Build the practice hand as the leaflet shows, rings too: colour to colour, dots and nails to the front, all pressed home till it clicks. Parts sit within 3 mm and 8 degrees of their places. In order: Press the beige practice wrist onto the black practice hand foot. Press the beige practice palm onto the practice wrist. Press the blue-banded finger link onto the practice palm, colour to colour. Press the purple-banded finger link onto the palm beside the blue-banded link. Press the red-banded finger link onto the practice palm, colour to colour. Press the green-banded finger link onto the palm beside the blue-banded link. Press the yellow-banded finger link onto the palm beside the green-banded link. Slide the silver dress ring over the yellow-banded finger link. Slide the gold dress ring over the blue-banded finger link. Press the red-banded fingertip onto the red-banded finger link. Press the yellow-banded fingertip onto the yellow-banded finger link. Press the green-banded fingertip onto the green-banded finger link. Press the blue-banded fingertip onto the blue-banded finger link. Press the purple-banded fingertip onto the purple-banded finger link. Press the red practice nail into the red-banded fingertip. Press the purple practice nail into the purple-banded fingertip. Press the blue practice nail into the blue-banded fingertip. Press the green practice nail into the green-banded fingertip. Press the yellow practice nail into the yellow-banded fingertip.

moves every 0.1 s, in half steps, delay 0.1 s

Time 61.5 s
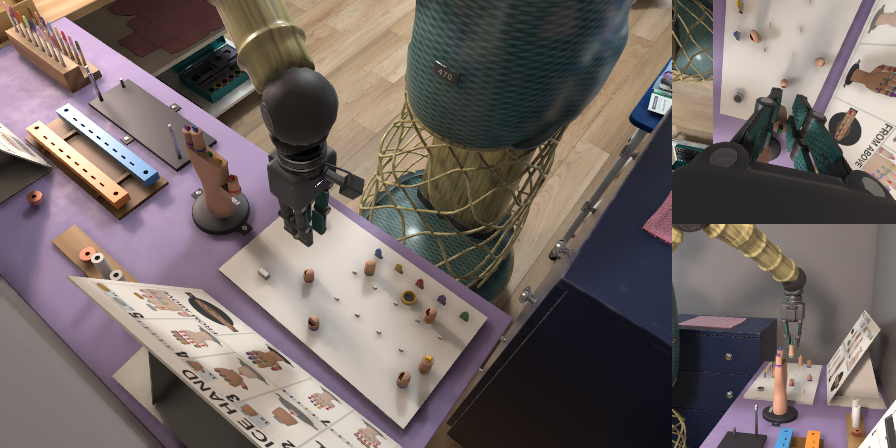C555 R492657364501600500435500424017e444557466

R430446559502498502500e471492589
R430450559e473496589
R428454561e475500589
R426456562e475504589
R430462559
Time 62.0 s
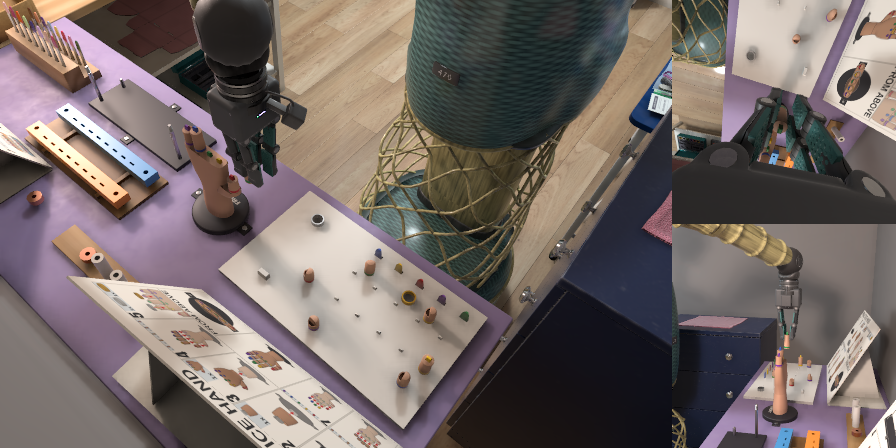C555 R473643380500600500436500423017e436555491

R439472552502498500500
R450482542
R460494532
R475512520e487514524
R489532508e487518506
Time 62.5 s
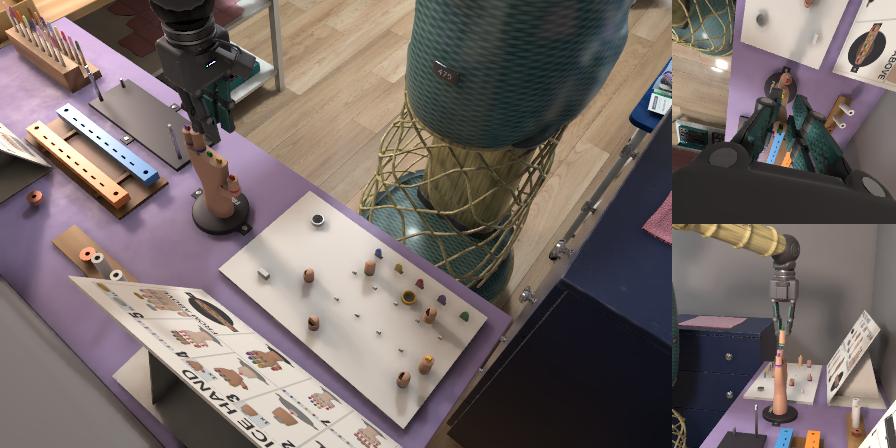C555 R457636393501600500436501423017e431557509

R498540500
R502534500
R502518500
hold
hold
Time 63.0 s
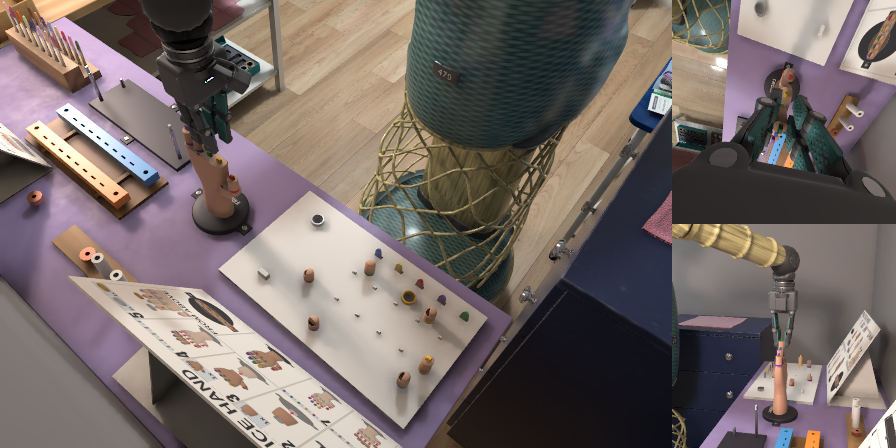C555 R456644394500600501436501423017e429560508

hold
R500504500
R500508500500502500500
R500510498
R500508498
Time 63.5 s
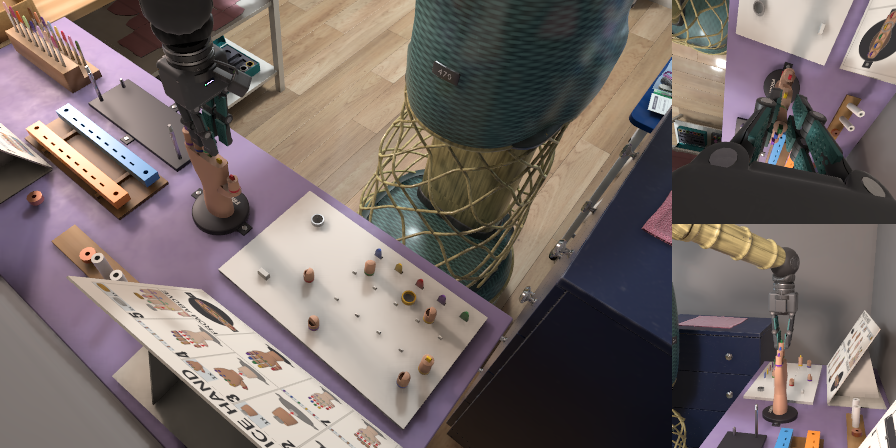C555 R456645394501600501436501423017e429561508

R502510500
R502510502
hold
R500502500
R502500500500500500500
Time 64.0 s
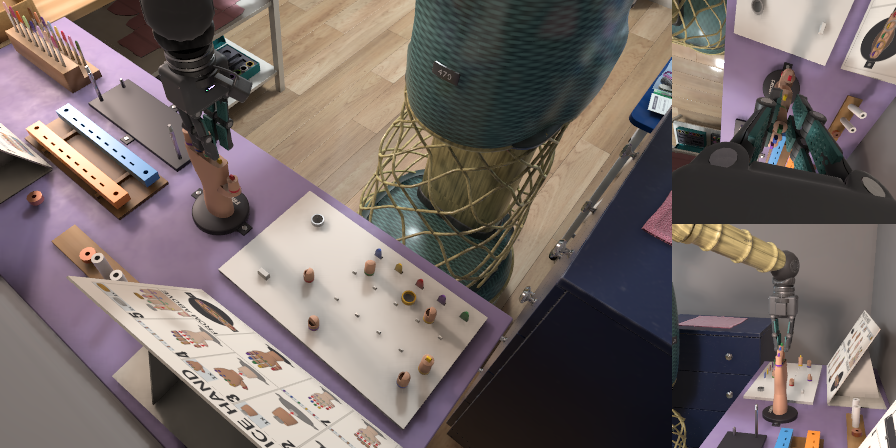C555 R456647394500600500436501423017e429561508

R502500500
R502502500
R500508500
R500514500
R500518500
R500522500
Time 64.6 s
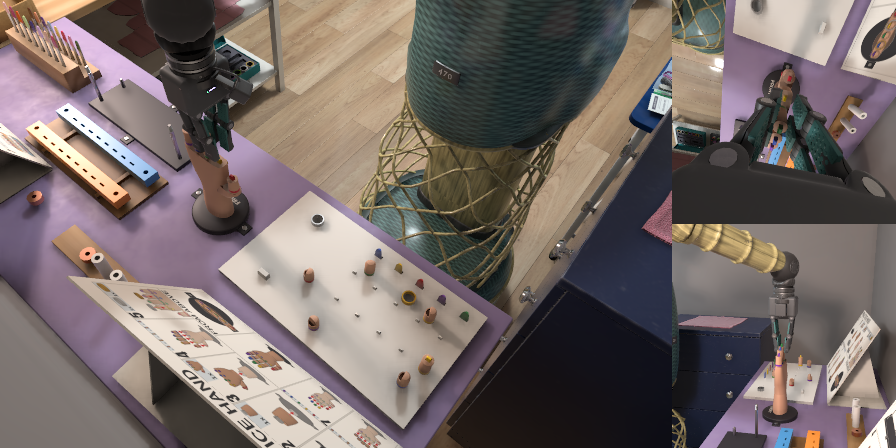C555 R456648394500600500436500423017e429561507

hold
hold
R500512500e492512503
R500504500e493512505
R500500500
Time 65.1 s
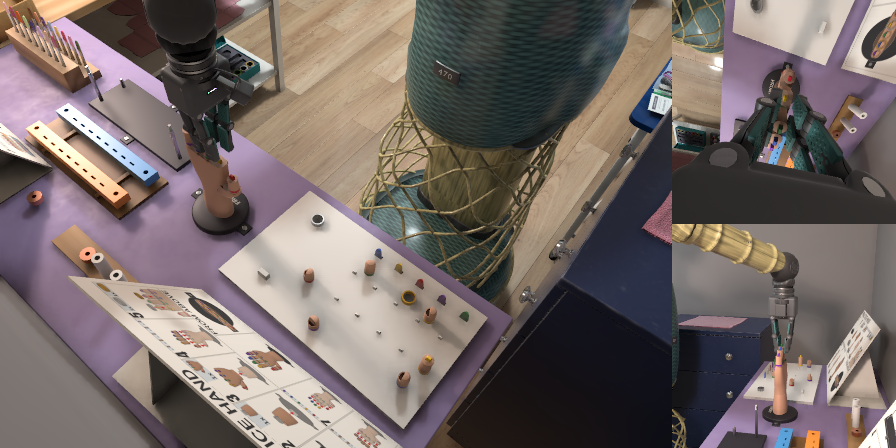C555 R456648394500600501436500423017e429561507

R500496500
hold
hold
R502500500
hold
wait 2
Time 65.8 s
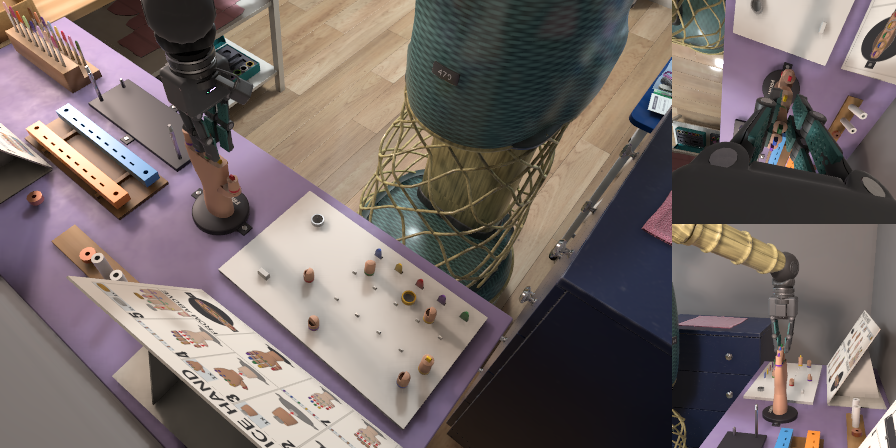C555 R456648394500600500436500423017e428562508

R500500500500500500511
hold
hold
hold
R502494500
R502478500
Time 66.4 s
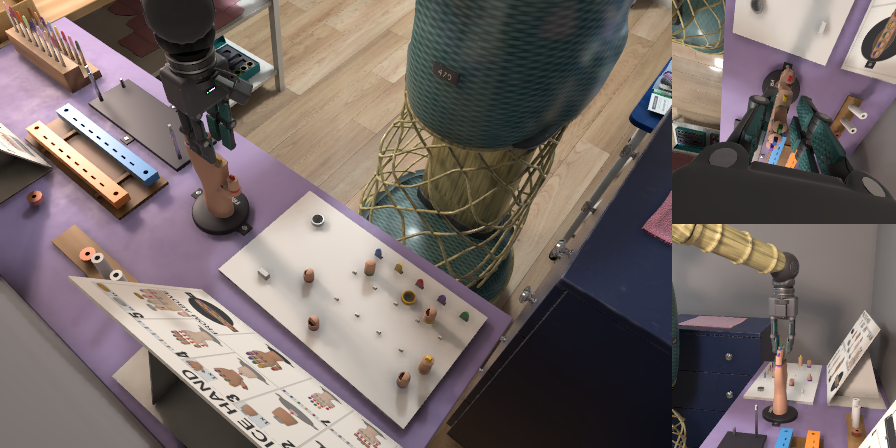C555 R456648394500600500436500423028e428562508

R502466500
R506464497
R514474488
R532490471e509492468
R552506456e512492444
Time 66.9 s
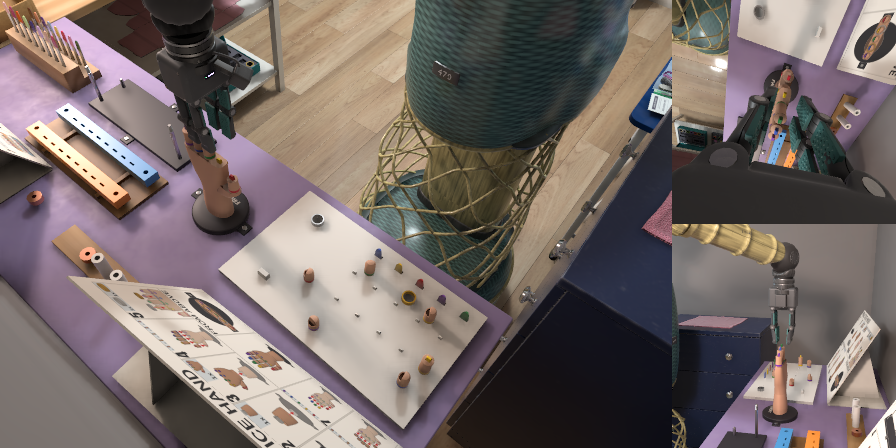C555 R457641393500600500436500423028e431559508

R568518443e519486424
R577524436e525486413
R581528431e530490406
R580528429e532492406
R581530431498502498500e535496408
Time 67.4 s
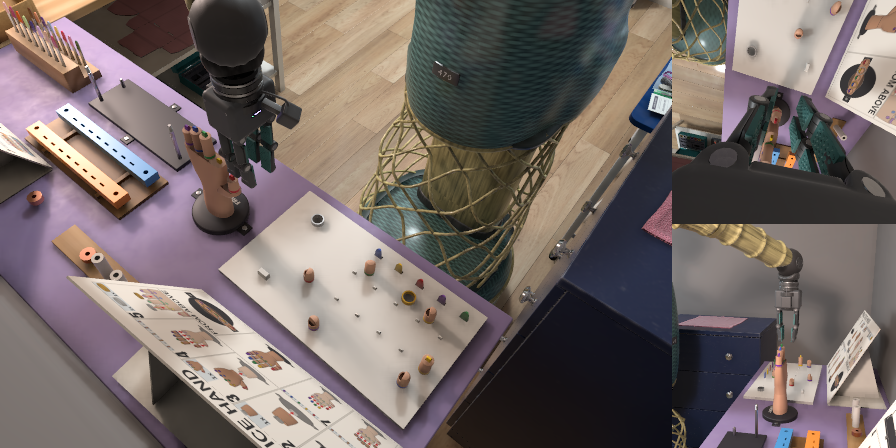C555 R475646378500600501436501423028e437556487

R581532433e539500407
R581532431e541504407
R581534431e543508407
R579534432498502500500e545512410
R579534434e547516412
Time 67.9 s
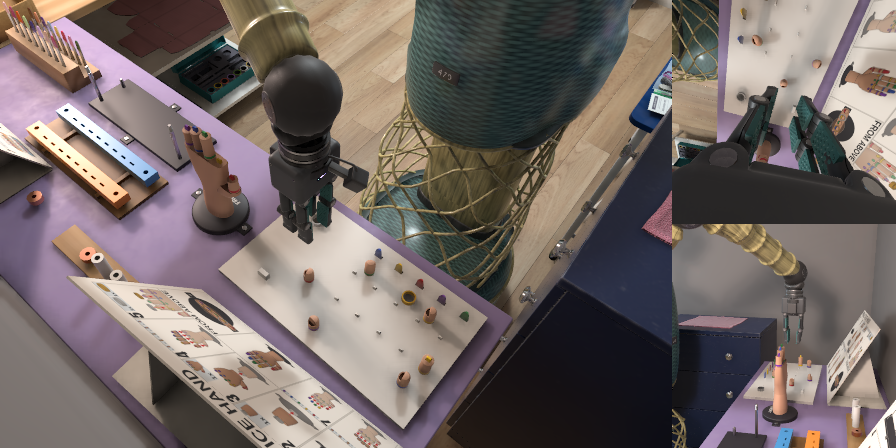C555 R497654359500600501435501424028e448556461

R581534433e552518413
R579536434e554520415
R579538434e556522417
R579538432498502500500e559526418
R579538432e561532420
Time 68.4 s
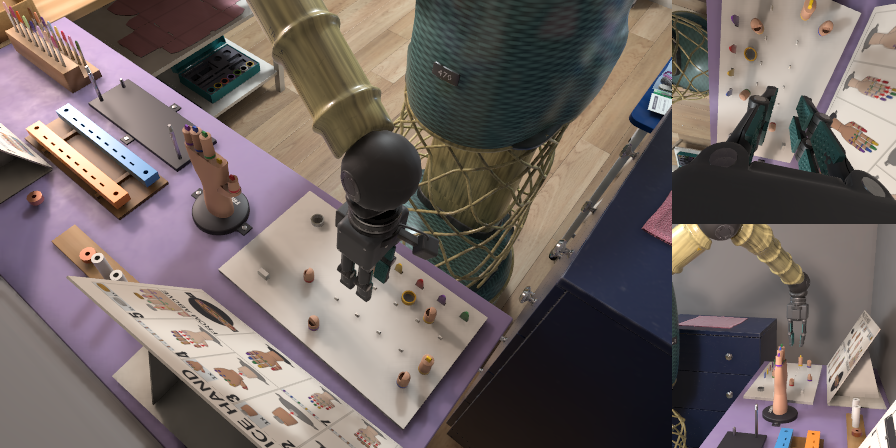C555 R518664342500600501434501424028e462561437

R577538434e562534426
R573538436e561534432
R566536444e556534439
R556534453
R539528464
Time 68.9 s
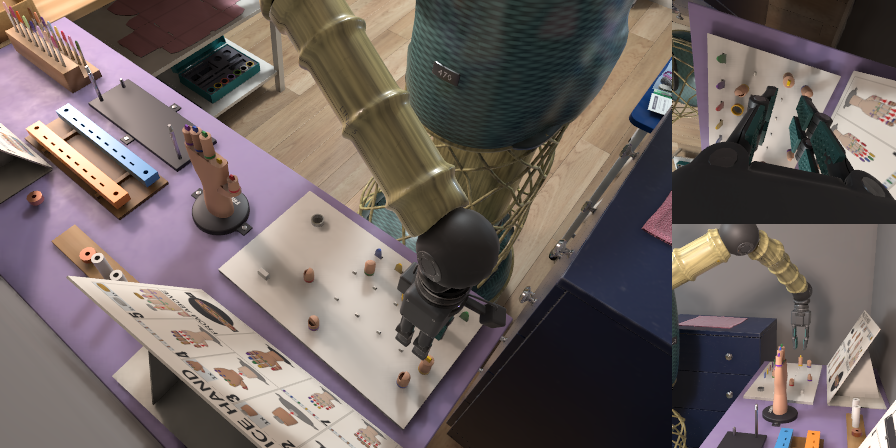C555 R539674325500600501434501425028e479570418

R523522478
R512514488
hold
R500502500
hold
